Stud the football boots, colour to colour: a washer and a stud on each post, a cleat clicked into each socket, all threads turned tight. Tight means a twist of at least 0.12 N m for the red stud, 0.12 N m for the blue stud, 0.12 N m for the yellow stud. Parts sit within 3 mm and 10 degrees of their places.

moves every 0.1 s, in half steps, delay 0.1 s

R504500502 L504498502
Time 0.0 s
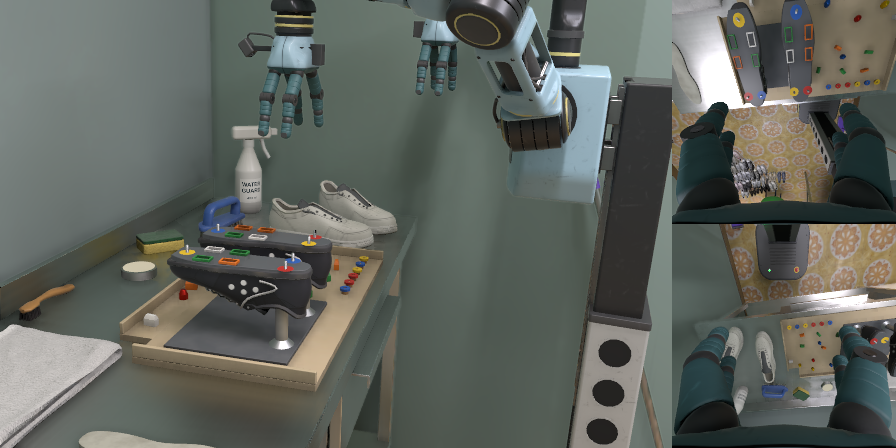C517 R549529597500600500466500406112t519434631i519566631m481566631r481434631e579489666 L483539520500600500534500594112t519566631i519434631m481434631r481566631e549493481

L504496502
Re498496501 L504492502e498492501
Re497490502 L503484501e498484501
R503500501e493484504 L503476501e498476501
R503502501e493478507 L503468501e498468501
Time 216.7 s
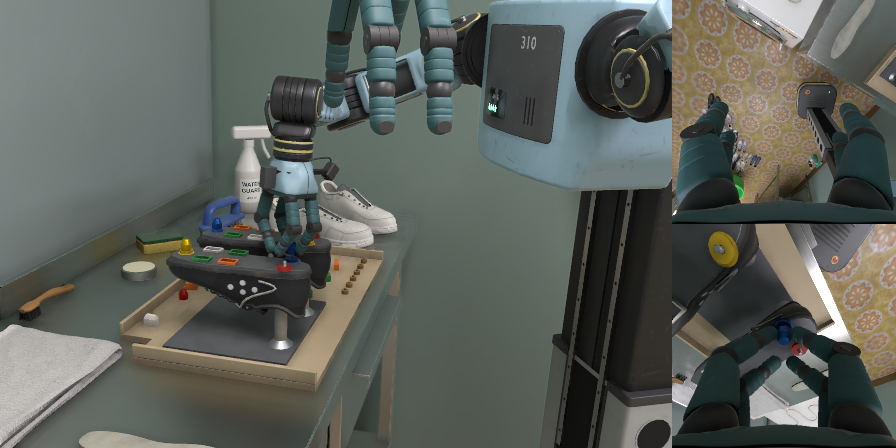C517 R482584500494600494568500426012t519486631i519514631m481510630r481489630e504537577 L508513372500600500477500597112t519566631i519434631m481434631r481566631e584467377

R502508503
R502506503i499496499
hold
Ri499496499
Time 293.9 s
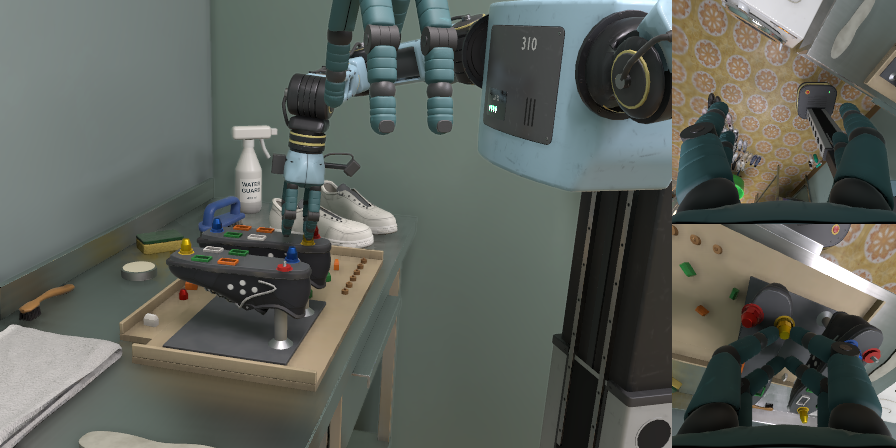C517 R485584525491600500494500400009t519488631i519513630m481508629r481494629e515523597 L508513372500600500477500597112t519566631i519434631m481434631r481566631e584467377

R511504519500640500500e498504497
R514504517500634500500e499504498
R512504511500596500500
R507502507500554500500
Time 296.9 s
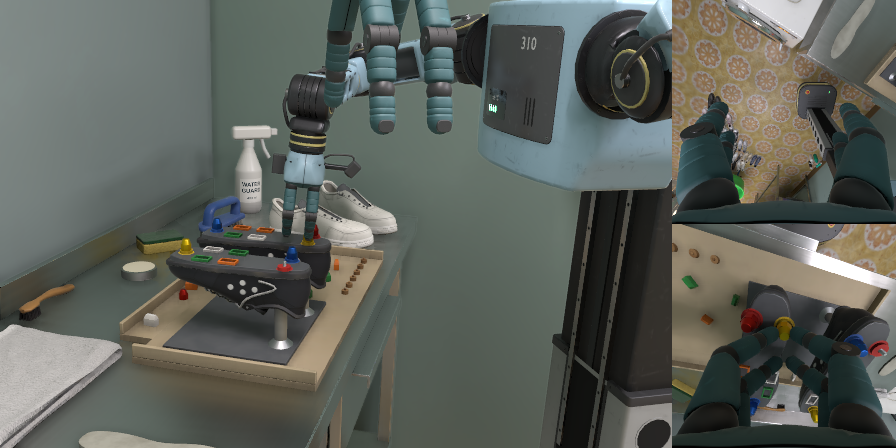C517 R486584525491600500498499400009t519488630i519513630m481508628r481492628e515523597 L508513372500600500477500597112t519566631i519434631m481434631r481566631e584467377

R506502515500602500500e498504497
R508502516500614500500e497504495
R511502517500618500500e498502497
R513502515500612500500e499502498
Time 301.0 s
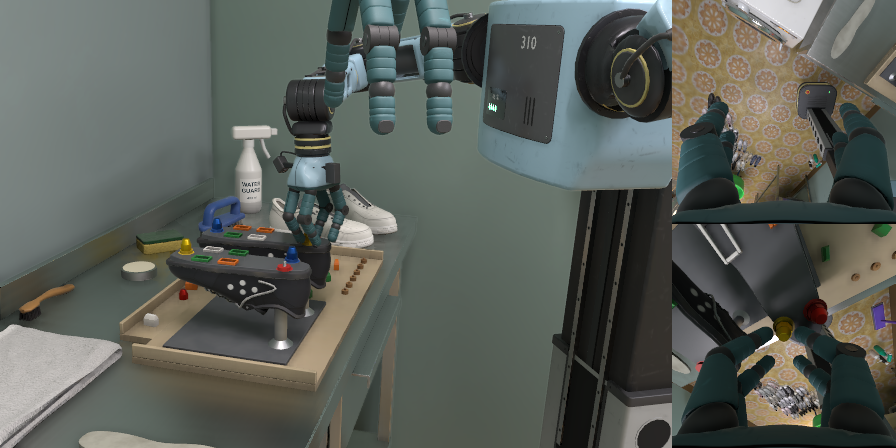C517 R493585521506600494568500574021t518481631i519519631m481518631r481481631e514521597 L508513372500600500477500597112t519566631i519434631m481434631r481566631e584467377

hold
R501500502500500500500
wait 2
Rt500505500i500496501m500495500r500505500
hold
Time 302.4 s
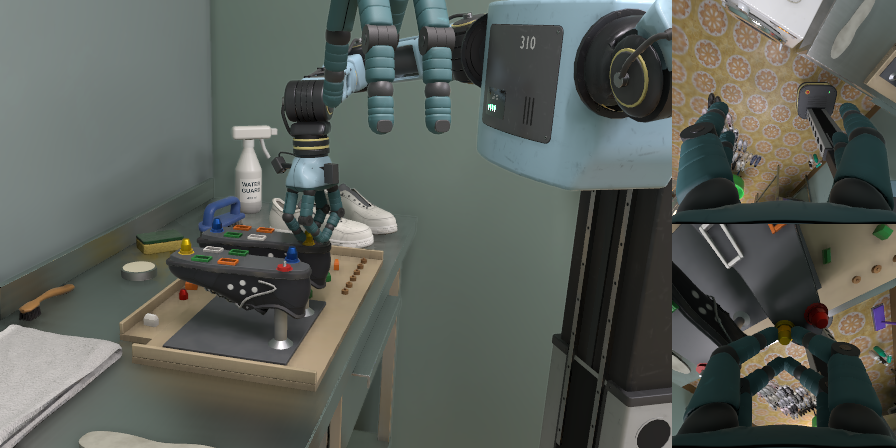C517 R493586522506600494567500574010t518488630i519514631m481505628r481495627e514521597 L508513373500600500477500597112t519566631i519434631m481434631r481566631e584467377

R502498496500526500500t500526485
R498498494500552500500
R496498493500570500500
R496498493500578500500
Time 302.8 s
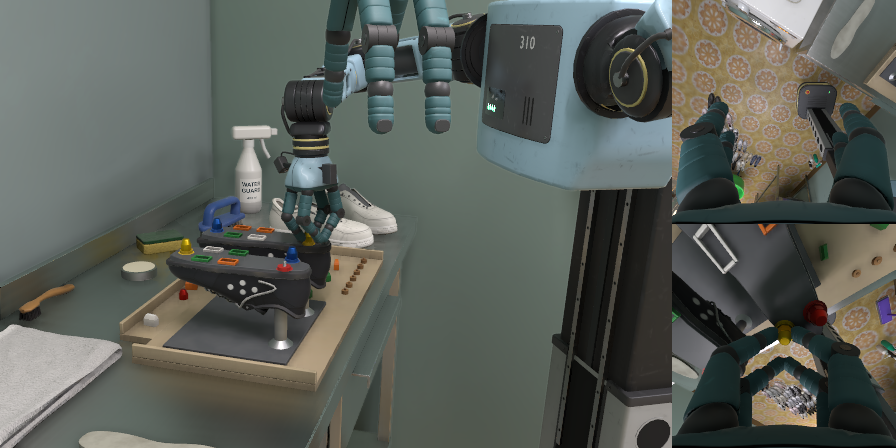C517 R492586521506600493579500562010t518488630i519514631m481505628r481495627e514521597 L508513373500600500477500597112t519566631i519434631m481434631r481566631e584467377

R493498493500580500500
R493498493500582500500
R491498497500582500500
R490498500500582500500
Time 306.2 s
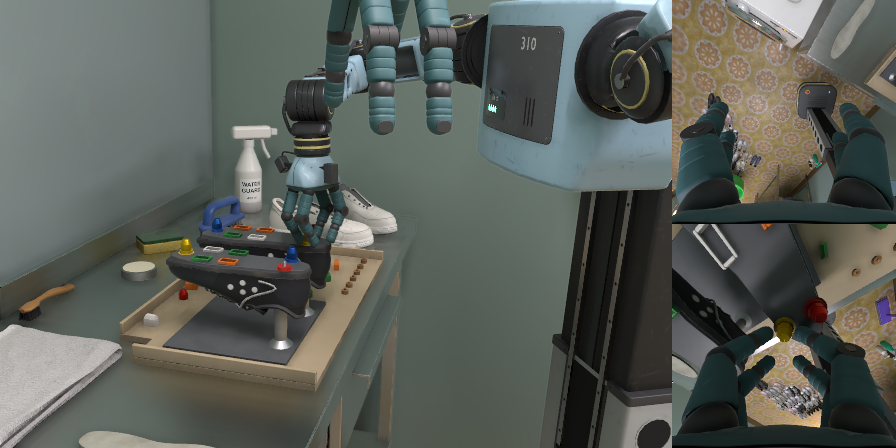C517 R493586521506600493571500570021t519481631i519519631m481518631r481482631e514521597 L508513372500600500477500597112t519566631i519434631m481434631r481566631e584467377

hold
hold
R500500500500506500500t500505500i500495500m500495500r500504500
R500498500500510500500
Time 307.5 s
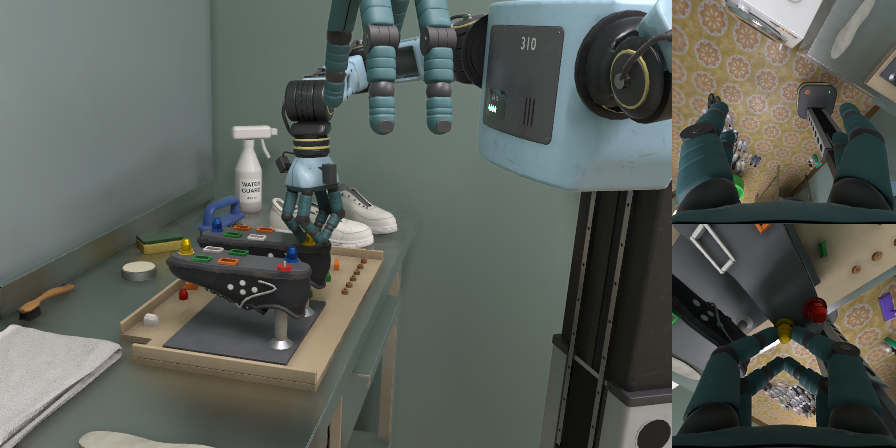C517 R493586521506600493575500567010t518488630i519514631m481504628r481495627e514521597 L508513372500600500477500597112t519566631i519434631m481434631r481566631e584467377

R496498498501546502500
R493498497500562500500
R493498497500566500500e498494501
R496498498500550500500
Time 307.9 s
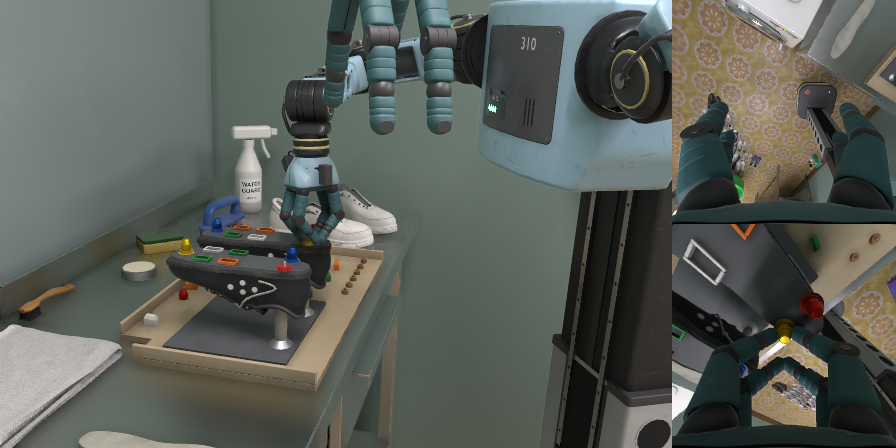C517 R492586521504600492589500546010t517488630i519514631m481504628r481495627e514521597 L508513372500600500477500597112t519566631i519434631m481434631r481566631e584467377

R499498498
hold
hold
hold
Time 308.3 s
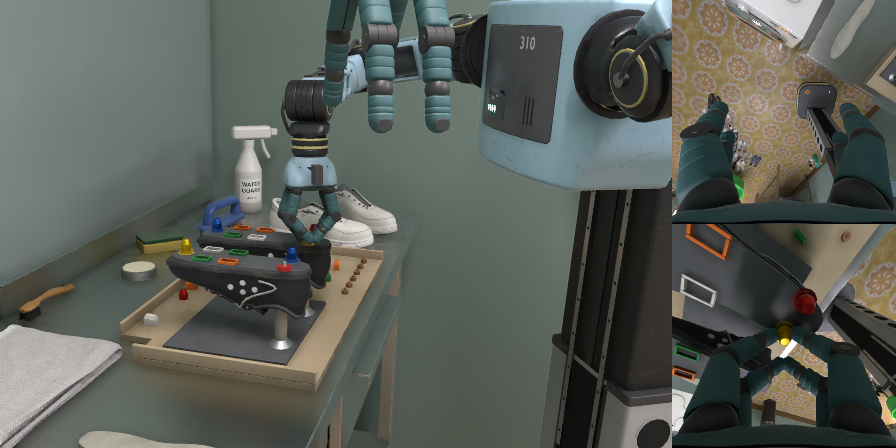C517 R491586521503600492595500530010t517488630i519514631m481504628r481495627e514521597 L508513373500600500477500597112t519566631i519434631m481434631r481566631e584467377

hold
R501498497500524500500
R498498497500542500500
R498498497500540500500
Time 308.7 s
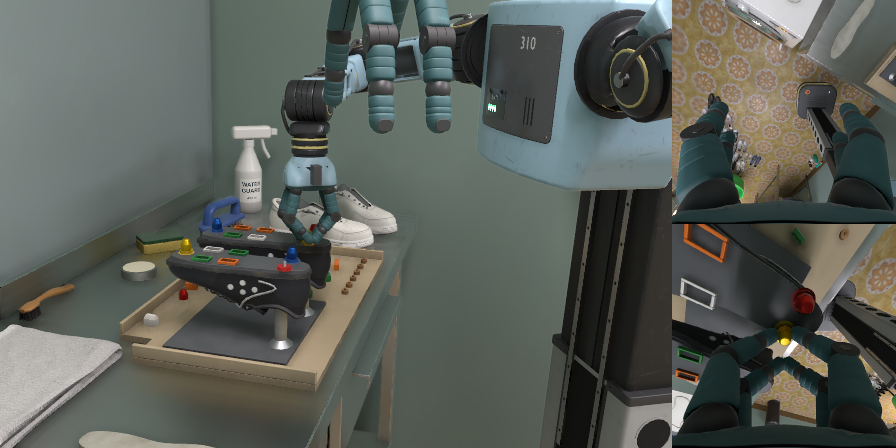C517 R490586521502600492598500520010t517488630i519514631m481504628r481495627e514521597 L508513373500600500477500597112t519566631i519434631m481434631r481566631e584467377

hold
hold
hold
hold
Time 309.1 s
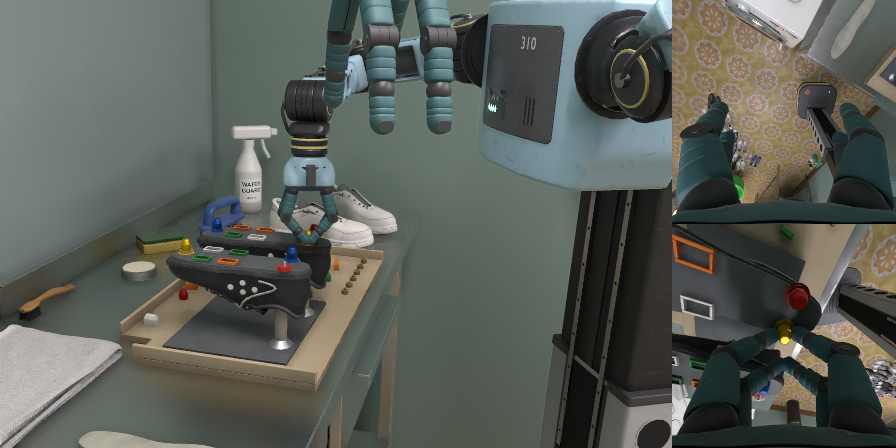C517 R490586520501600492599499511010t517488630i519514631m481504628r481495627e514521597 L508513373500600500477500597112t519566631i519434631m481434631r481566631e584467377

R502498499t502527485i499459470r500530477
Rt501514494i499476488m500483490r500517490
Rt499500500i500499500m500501500r500500499
Rt500498500i500502500m500502500r500498500
Rt500496500i500504500m500504500r500496500
R500500500498514501500
R497500502498540501500
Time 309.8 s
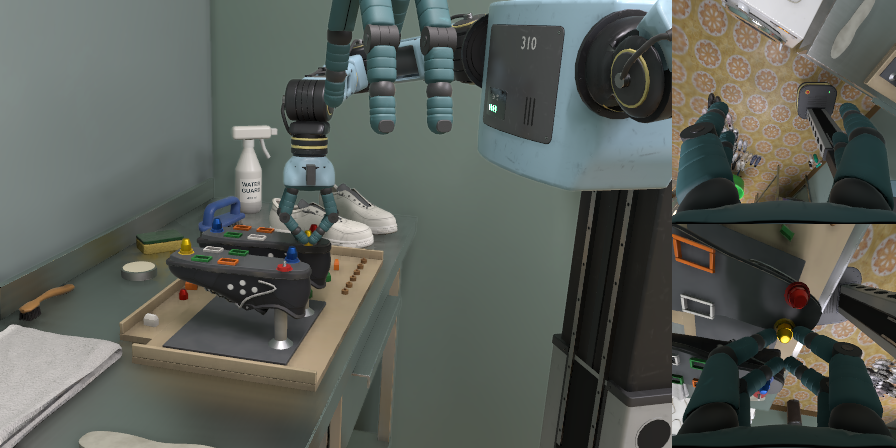C517 R490586520501600492599500510017t517484630i519518631m481508628r481491628e514521597 L508513372500600500477500597112t519566631i519434631m481434631r481566631e584467377

R497500502500548500500t501500500m500504501r500497501
R497498502500536500500t501499500m500507502r500495502
Rm500508502r500493502
Rt501498501r500494502
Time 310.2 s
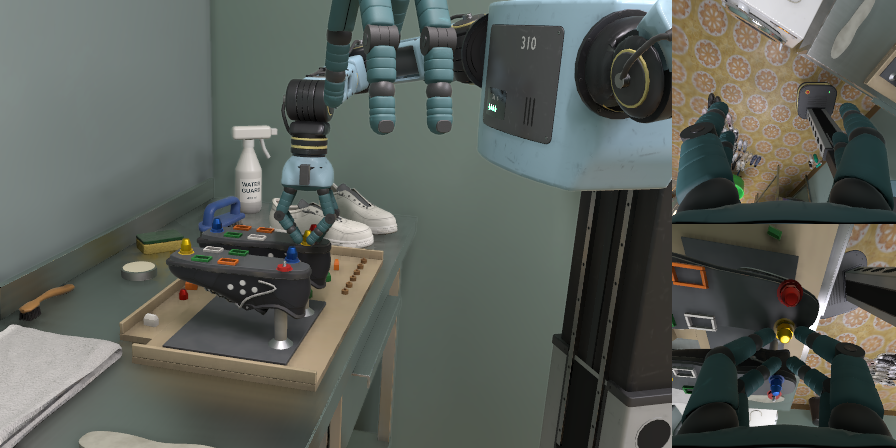C517 R489586520499600491599500488019t517483630i519519631m481513629r481487629e515521597 L508513373500600500477500597112t519566631i519434631m481434631r481566631e584467377

R503500501m500504502r500495502
Rm500503501
Rt500505500i500495500m500497501r500503501
hold
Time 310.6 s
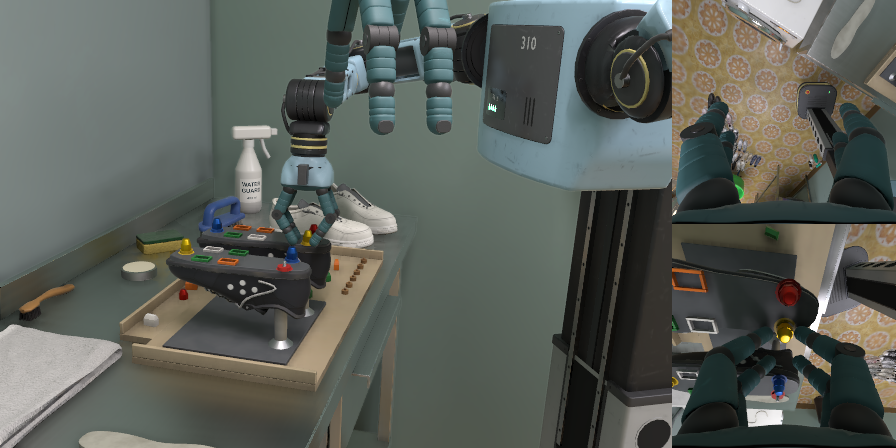C517 R489586520499600491599500487019t518482631i519518631m481517631r481483631e515521597 L508513372500600500477500597112t519566631i519434631m481434631r481566631e584467377

R504500502500498500500t500505500i500495500m500495500r500505500
Rt500501500i500501500m500495500r500505500
Rt500512495i500481492m500483492r500518492
Rt500524487i500465479m500468480r500532480
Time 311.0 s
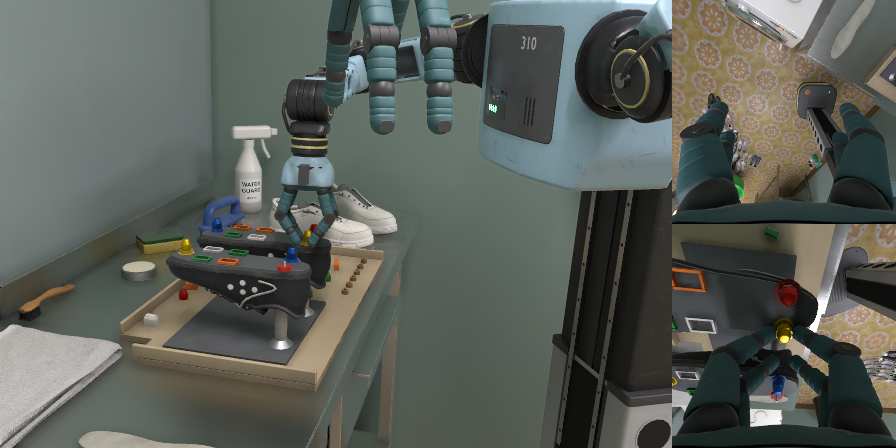C517 R489586520499600491599500488013t518486631i519515631m481509630r481491630e515521597 L508513372500600500477500597112t519566631i519434631m481434631r481566631e584467377

Rt500529482i500459470m500465472r500535472
Rt500526484i500461472m500471477r500529477
Rt500526485i500460472m500470478r500529478
Rt500527484i500459470m500469476r500531476
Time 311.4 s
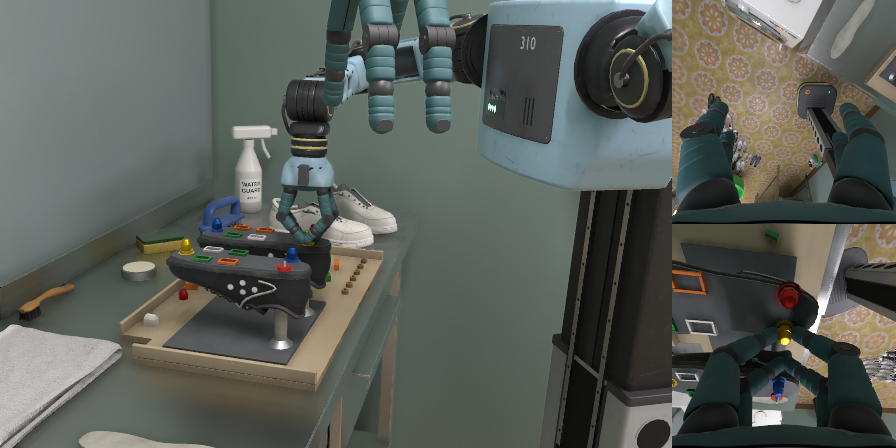C517 R489586521499600491599500488010t518488630i519514631m481505627r481495628e515521597 L508513373500600500477500597112t519566631i519434631m481434631r481566631e584467377

R501498497501504502500t500523488i500464477m500474482r500525482
R499498498501528502500r500526482
R496498501500554500500t500525486i500461473m500471478r500529478
R492498503500574500500t501528483i500458468m500468474r500532474
R491498504500578500500t501524487i500463476m500473481r500526481
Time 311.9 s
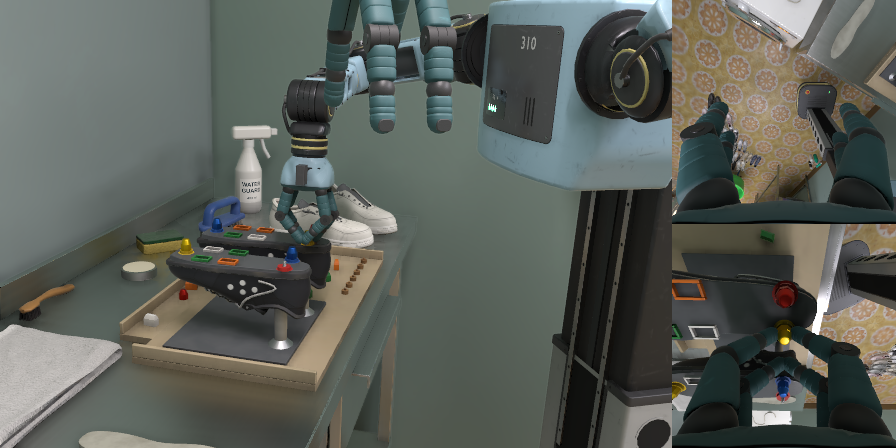C517 R488586521498600492595500470010t518488630i519514631m481505627r481495628e515522597 L508513373500600500477500597112t519566631i519434631m481434631r481566631e584467377

R493498504501558502500t501522489i500466479m500476484r500524484
R498498504t501524487i500463475m500473480r500527480
R501498502500514500500t501527485i500460471m500470477r500530477
Rt501527484i500459470m500469476r500531476
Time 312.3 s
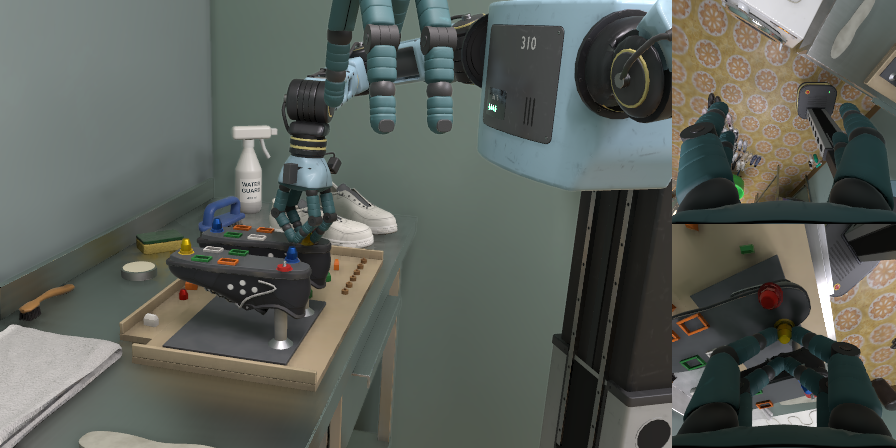C517 R487586521495600493582500443010t518488630i519514631m481505627r481495628e515522597 L508513373500600500477500597112t519566631i519434631m481434631r481566631e584467377

hold
hold
R501498502498512501500
R499498503500524500500
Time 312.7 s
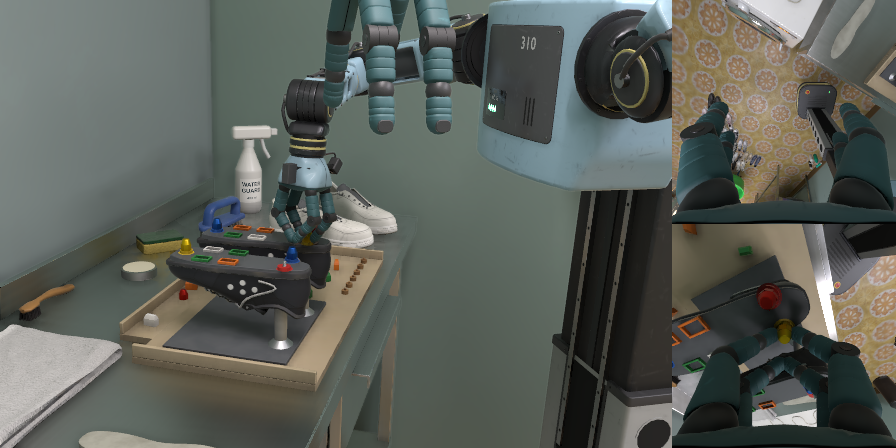C517 R487586521495600493581500442010t517488630i519514631m481505627r481495628e515522597 L508513373500600500477500597112t519566631i519434631m481434631r481566631e584467377

R499498503501522502500
R499498503501514502500
hold
hold
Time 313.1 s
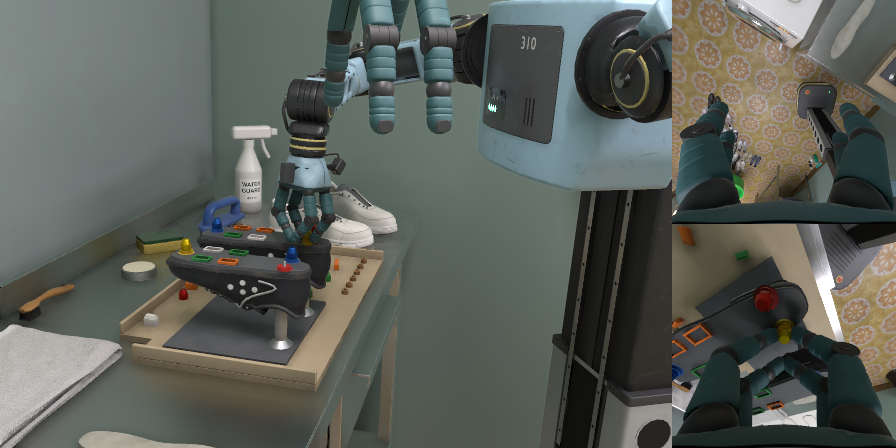C517 R487586522494600494575500434010t517488630i519514631m481505627r481495628e515522597 L508513373500600500477500597112t519566631i519434631m481434631r481566631e584467377

hold
Rt501514494i500477489m500483490r500517490
Rt500499500i500499500m500499500r500499500
Rt500498500i500502500m500502500r500498500
Rt500496500i500504500m500504500r500496500
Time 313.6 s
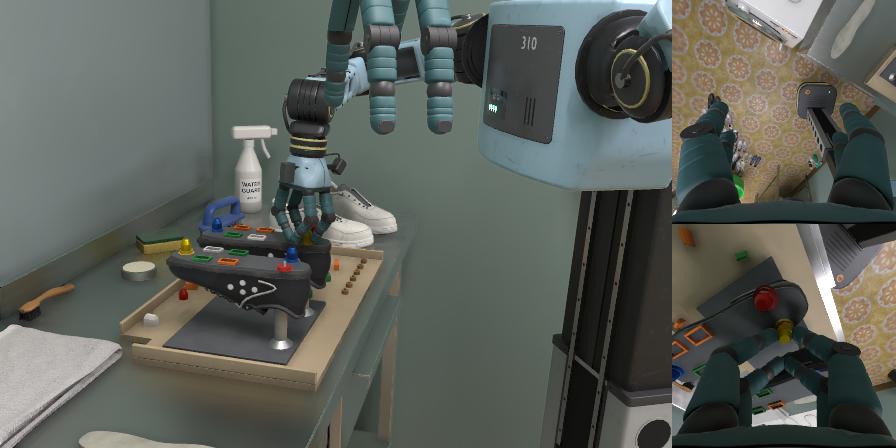C517 R487586522494600494575500434014t517486630i519516631m481506628r481493628e515522597 L508513372500600500477500597112t519566631i519434631m481434631r481566631e584467377

hold
R503498501
R503488501t500501500
R503476501t501500500m500505501r500495501
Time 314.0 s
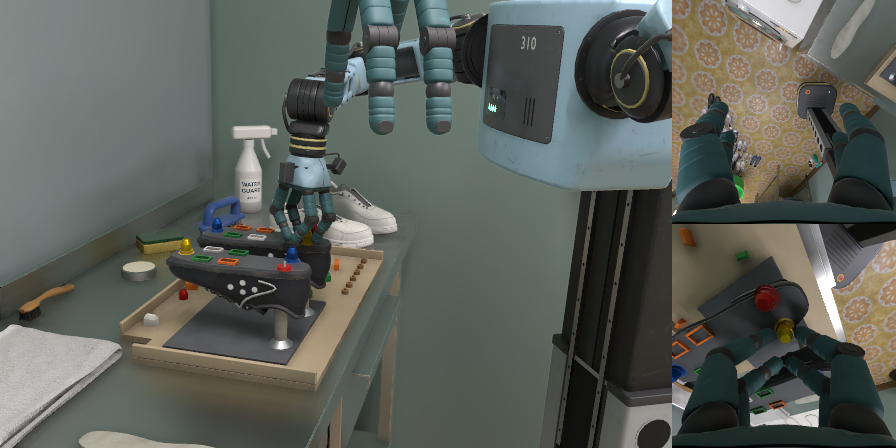C517 R487585522494600494574501433019t517483630i519519631m481509628r481491628e515522597 L508513372500600500477500597112t519566631i519434631m481434631r481566631e584467377

R503468501t501499501m500507502r500493502
R503468501t501498501m500507503r500493503
R503470501m500506502r500494502
R503474501
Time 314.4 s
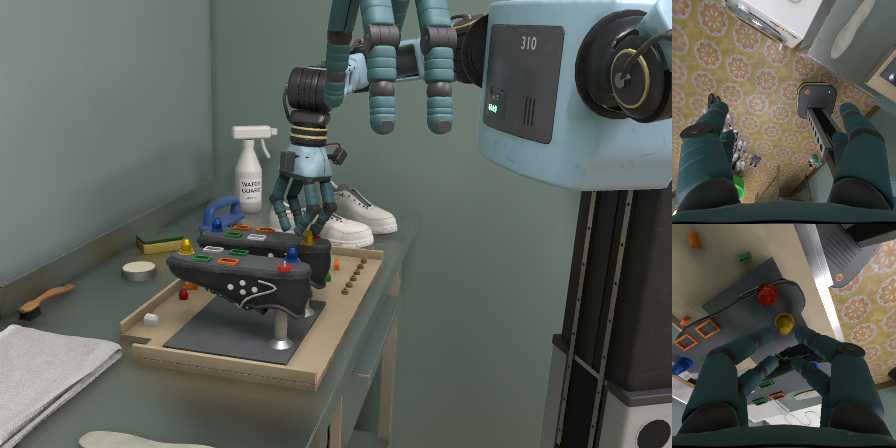C517 R487580522494600494574501433020t518482631i519519631m481516630r481484631e515521597 L508513372500600500477500597112t519566631i519434631m481434631r481566631e584467377

hold
hold
hold
R501498502
hold
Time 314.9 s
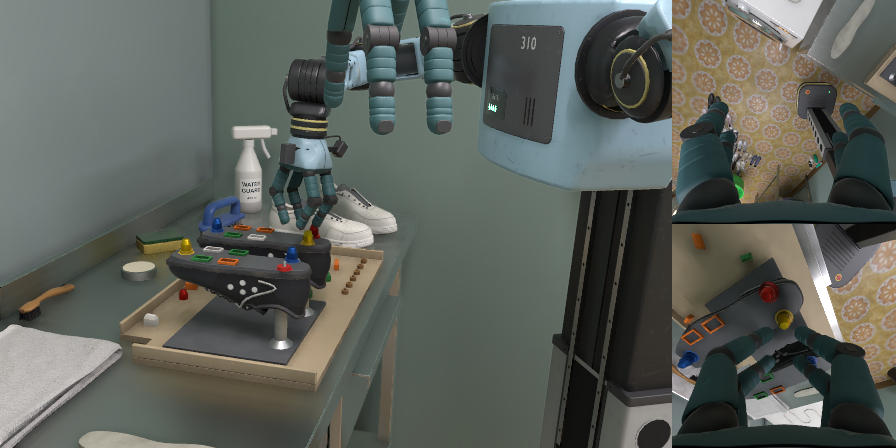C517 R487578522494600494574501433020t518482631i519519631m481518631r481482631e515520597 L508513372500600500477500597112t519566631i519434631m481434631r481566631e584467377

Rt500499500
L503502501
R503498501e497502499 L503508501e498508501
Re497508499 L504518502e498520501
Re497518499 L502528503e497532502
Re497526499 L502536503e496538501
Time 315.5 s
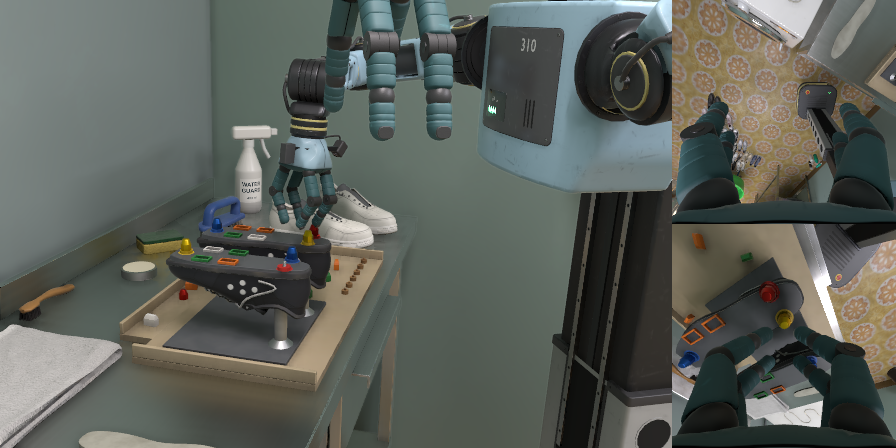C517 R487578522494600494574501433021t518481631i519519631m481518631r481482631e515521598 L508516372500600500477500597112t519566631i519434631m481434631r481566631e584470377

R501498502e497532499 L501542502e496542501
Re497532499 L503542501e497542499
Re496530498 L503538501e498540501
R503500501e496524498 L503530501e498532501
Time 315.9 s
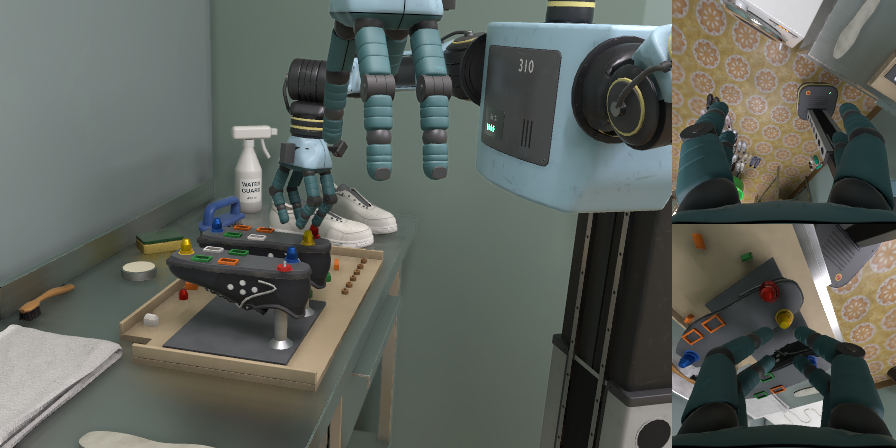C517 R487578522494600494574501433021t518481631i519519631m481518631r481482631e514526598 L508523373500600500477500597112t519566631i519434631m481434631r481566631e584477377

Re496516498 L503520501e498522501
hold
hold
hold
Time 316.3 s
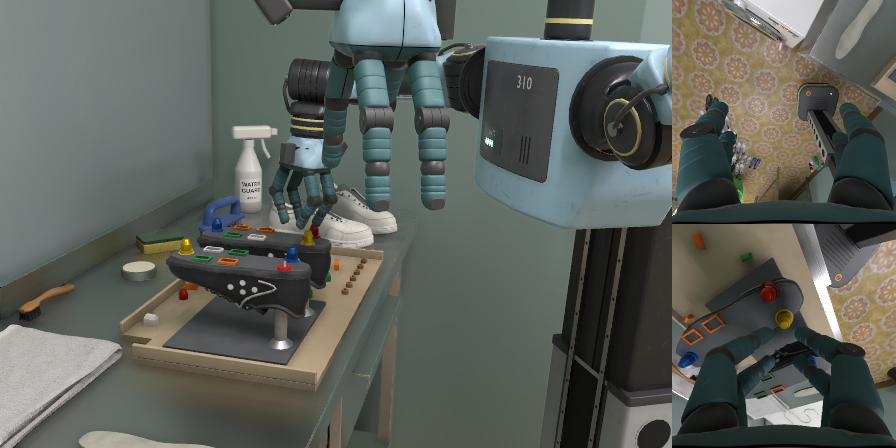C517 R487578521494600494574501433021t518481631i519519631m481518631r481482631e514528598 L508526372500600500477500597112t519566631i519434631m481434631r481566631e584480377

hold
R487500495499512498500
R469500487499528498500
R444498475497550499500
R423496465498568501500
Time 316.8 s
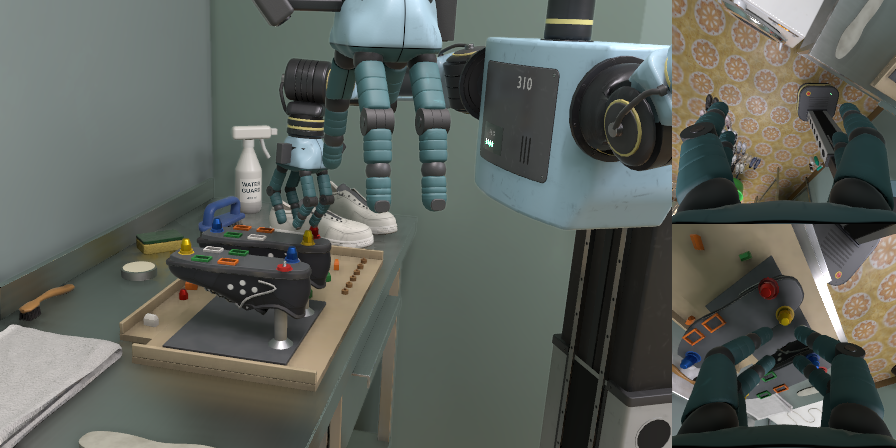C517 R484578520494600494568500427021t518481631i519519631m481518631r481482631e511529595 L508526373500600500477500597112t519566631i519434631m481434631r481566631e584479377

R407494459499584503500
R399494455499596503500
R396494457499602503500
R395494460499606503500 L504498502
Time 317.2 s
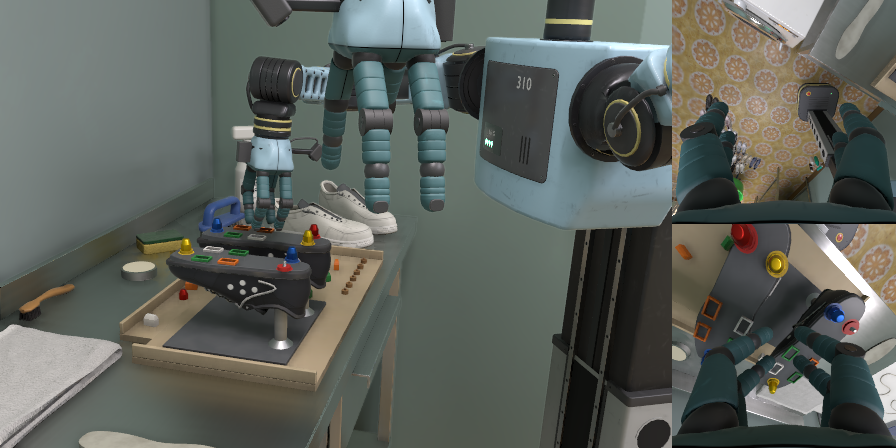C517 R468577513492600497526500403021t518481631i519519631m481518631r481482631e502531583 L508526372500600500477500597112t519566631i519434631m481434631r481566631e584479377

R397494466501608504500e454498415
R399494472501612504500e460490416
R404494480501612504500e465490417
R408494490501614504500
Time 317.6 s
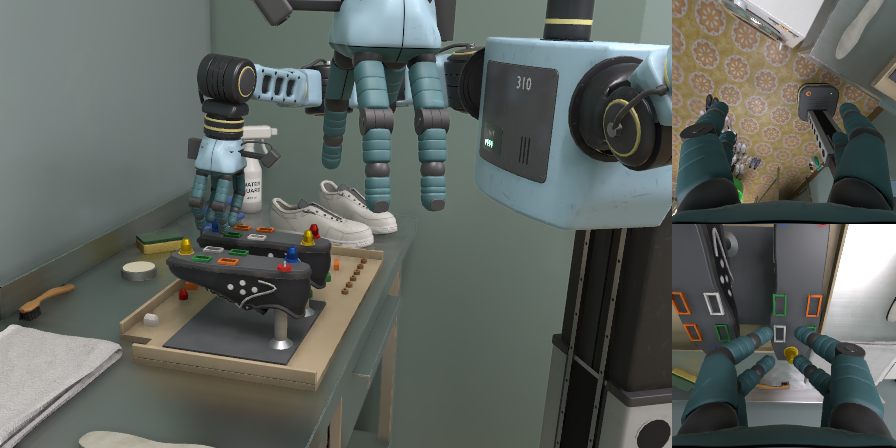C517 R450576508492600504464500407021t518481631i519519631m481518631r481482631e494530569 L508526372500600500477500597112t519566631i519434631m481434631r481566631e584479377

R417498503502614503500
R424504513502614503500
R435512525503614505500
R445520537504614502500
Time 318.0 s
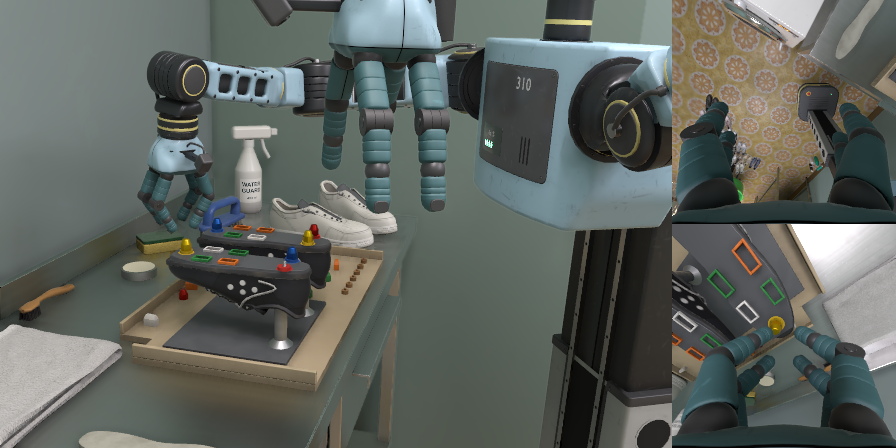C517 R436577508495599510415501448021t518481631i519519631m481518631r481482631e491530557 L508526372500600500477500597112t519566631i519434631m481434631r481566631e584480377

R456530549504614502500
R466540560504614502500
R473548567504614502500
R482554570504614502500e498512489
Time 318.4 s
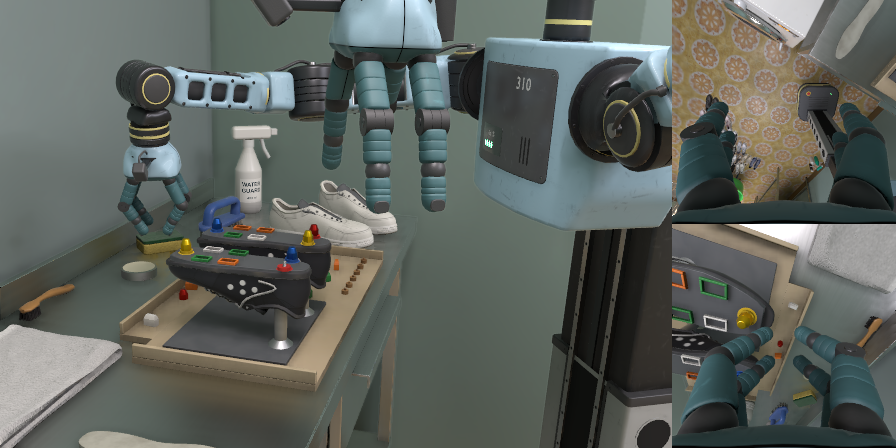C517 R429582515503599513401501511021t518481631i519519631m481518631r481482631e491532552 L508526372500600500477500597112t519566631i519434631m481434631r481566631e584480377

R492560573504614499500
R500564575504612499500
R511572573502612499500
R521578570502610499500
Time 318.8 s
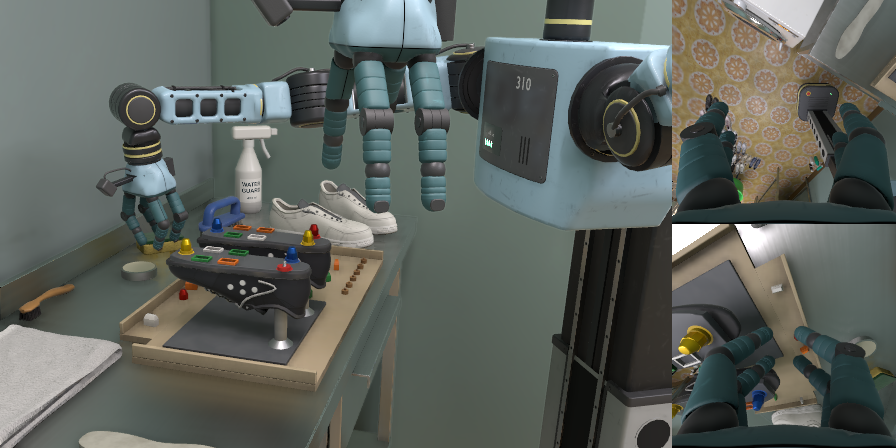C517 R427592527511599510428501570021t518481631i519519631m481518631r481482631e491535553 L508526372500600500477500597112t519566631i519434631m481434631r481566631e584480377

R529584565502608499500
R537586562503604498500
R537582555503594498500
R534572547501582497500e524532546
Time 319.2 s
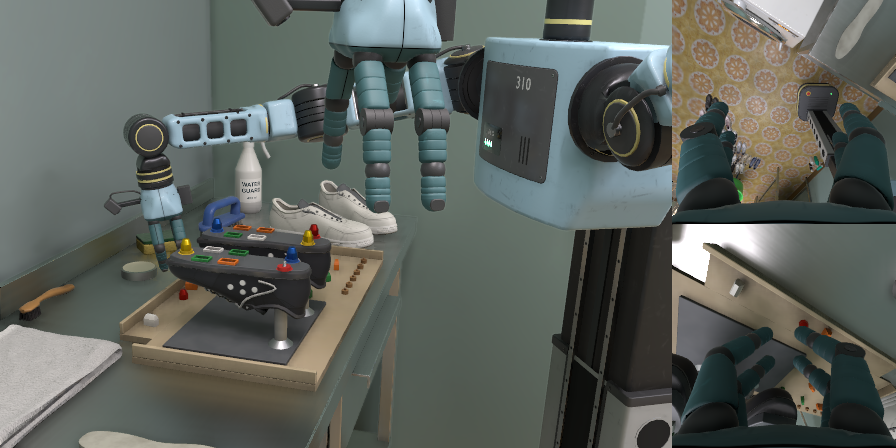C517 R432606537517599503482500598021t518481631i519519631m481518631r481482631e495543562 L508526373500600500477500597112t519566631i519434631m481434631r481566631e584480377

R528558537499564498500
R522544529500548500500
R514526517500528500500
R508512509500514500500
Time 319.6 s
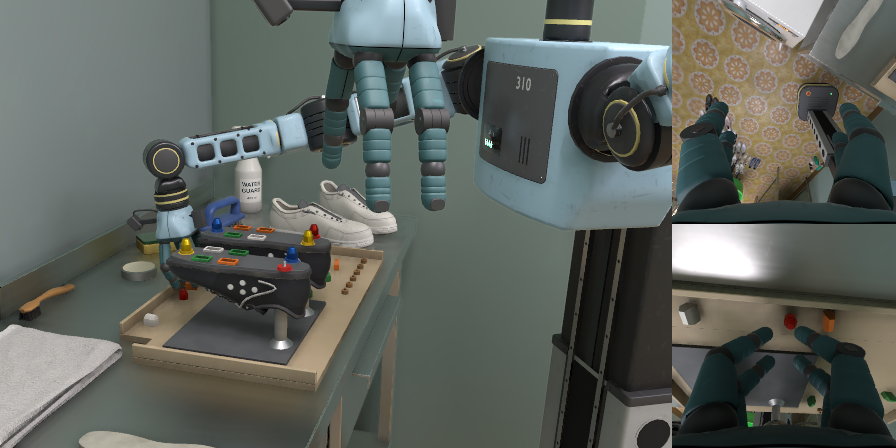C517 R436616543517598497519500598021t518481631i519519631m481518631r481482631e498547568 L508526373500600500477500597112t519566631i519434631m481434631r481566631e584480377

R504502502
hold
hold
hold
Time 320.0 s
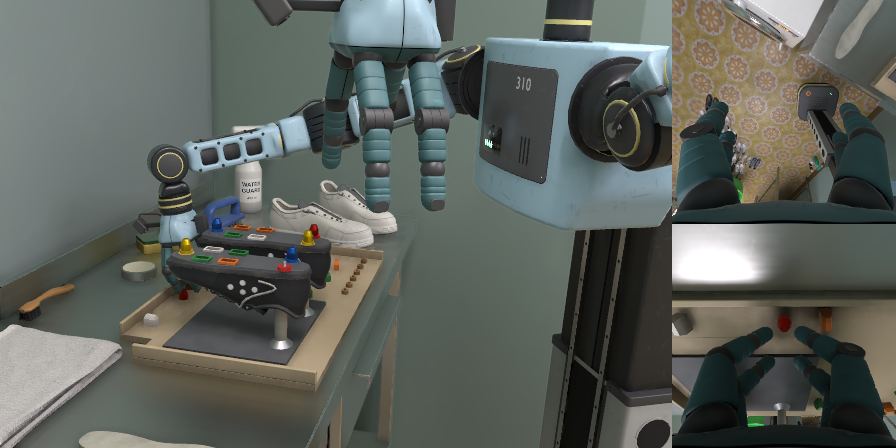C517 R436617544517598496522500597021t518481631i519519631m481518631r481482631e499547568 L508526373500600500477500597112t519566631i519434631m481434631r481566631e584480377

hold
R503504501
R503512501
R503518501
R503522501
R503518501
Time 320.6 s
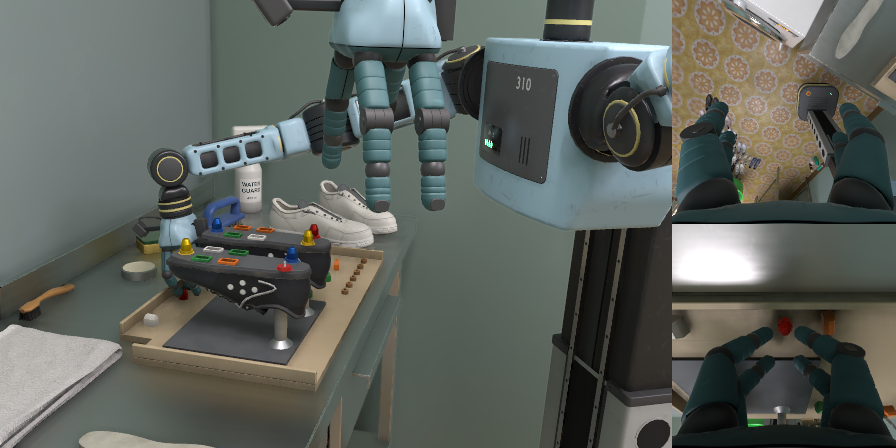C517 R436620544517598496522500597021t518481631i519519631m481518631r481482631e498548567 L508526373500600500477500597112t519566631i519434631m481434631r481566631e584480377

R503514501
hold
hold
hold
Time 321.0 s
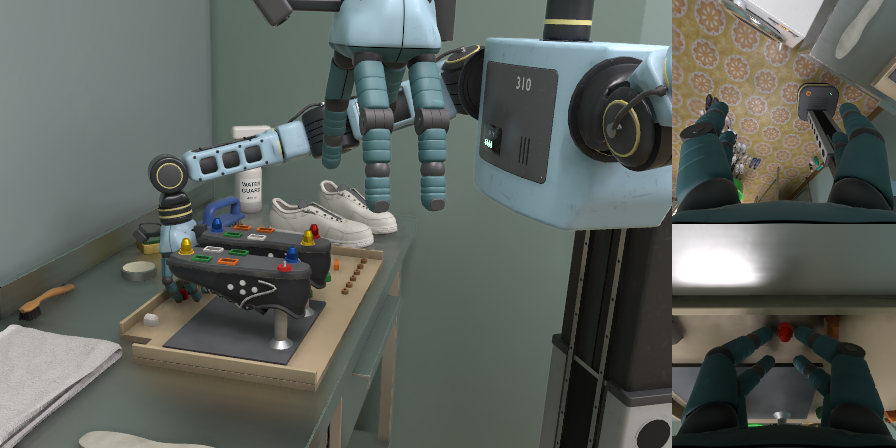C517 R436621544517598496522500597021t518481631i519519631m481518631r481482631e498548566 L508526373500600500477500597112t519566631i519434631m481434631r481566631e584480377

Rt501505500i500495500m500496500r500504500
R503500501501498502500
Rm500496500r500504500
R504500502500500500500t500511495i500483493m500484493r500516493
Rt500520490i500470483m500471484r500529484
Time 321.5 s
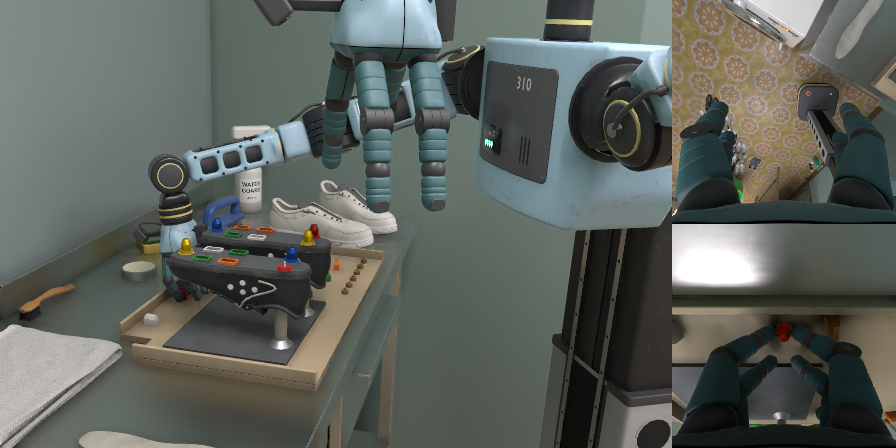C517 R436621543517599496521500598015t519484631i519516631m481514631r481486631e499549566 L508526372500600500477500597112t519566631i519434631m481434631r481566631e584480377

Rt500522488i500467480m500471482r500529482
Rt500515493i500475487m500486492r500515492
R502496499t500508497i500484493m500495498r500506498
R502488499500498500500t500502499i500493497m500503501r500498501
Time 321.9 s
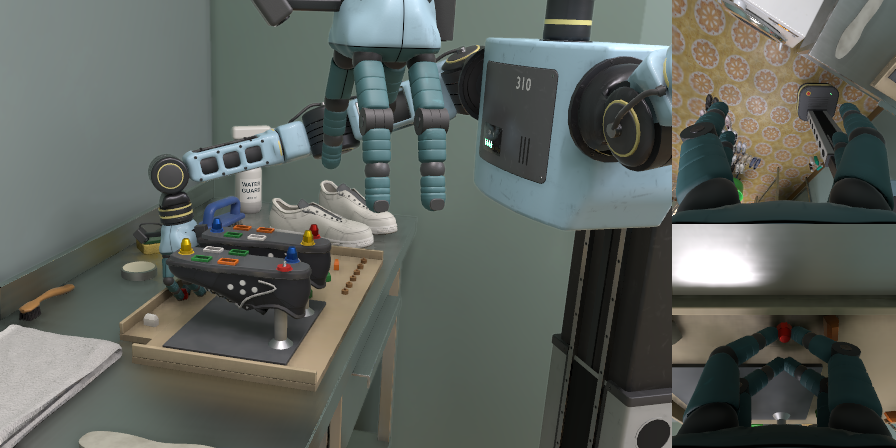C517 R436622544517598496522500598011t519487630i519514631m481505627r481495627e499549566 L508526373500600500477500597112t519566631i519434631m481434631r481566631e584480377

R500478500501492502500i500492497m500502501
R490468500501474504500t500504499
R477460499499454506500t500506498i500490496m500498499r500502499
R466450496500428507500t500507498i500489496m500496499r500504499
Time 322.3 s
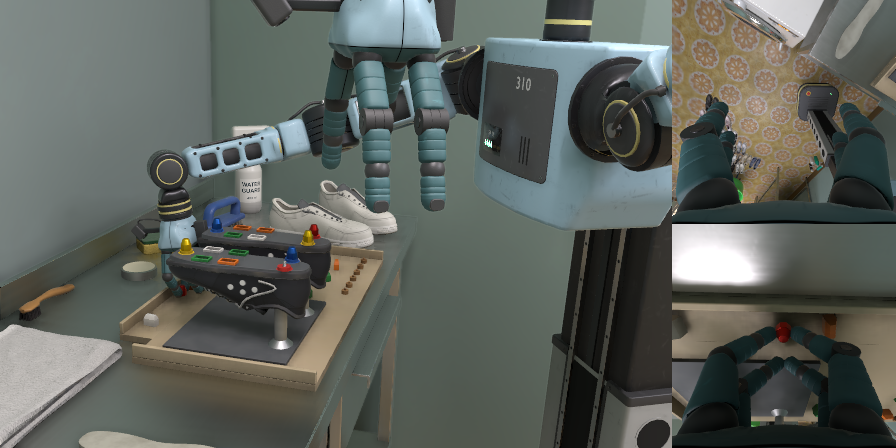C517 R435618544516599498514500599013t519485630i519514630m481508628r481493628e498547566 L508526373500600500477500597112t519566631i519434631m481434631r481566631e584480377

R455442494500410510500t500508498
R452436494498396511500t500510497i500486494m500494497r500506497
R457434493497388509500t500510496i500484493m500492496r500508496
R466436492497384507500t500510496
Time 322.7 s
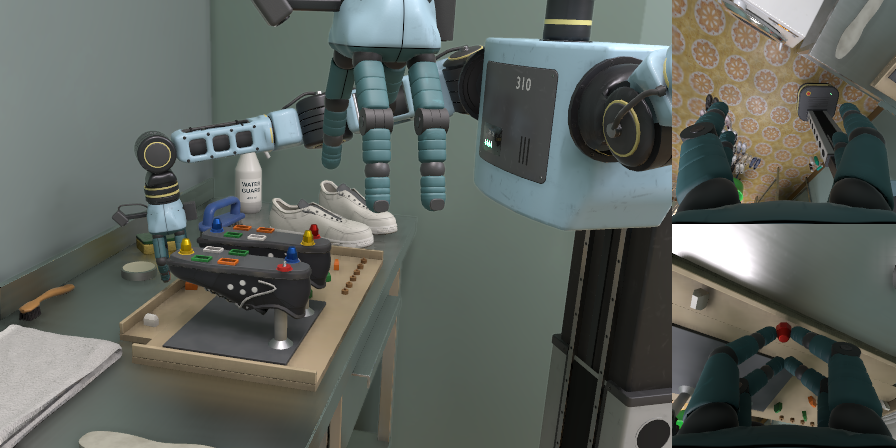C517 R427609543510599504463500593012t519486630i519514630m481506628r481494628e494541561 L508526372500600500477500597112t519566631i519434631m481434631r481566631e584480377

R474438491496384505500i500483493
R487440487498384504500t500511496i500482492m500492496r500508496e493470504
R500444483498384501500e497472517
R514448478503382501500t500510496i500483492
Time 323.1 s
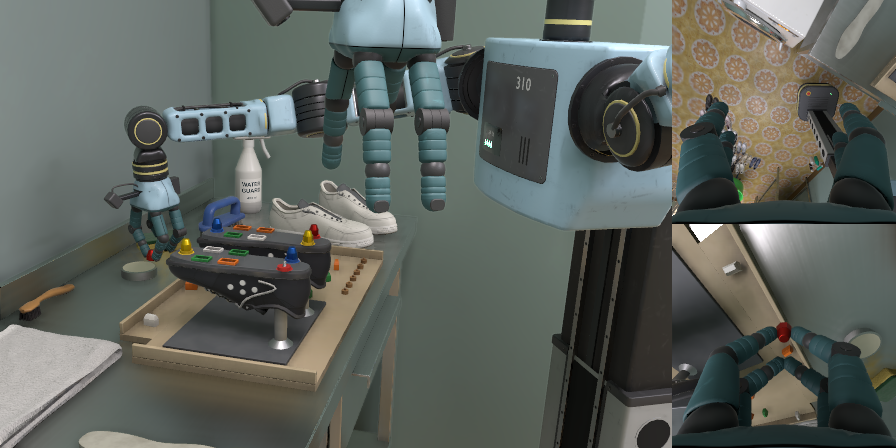C517 R422598541504600507413500549012t519486630i519514630m481506627r481494628e493537562 L508526372500600500477500597112t519566631i519434631m481434631r481566631e584480377

R528452474504382499500i500484493m500493497r500507497
R537454470504384499500
R546456464504384499500
R553458461504384499500
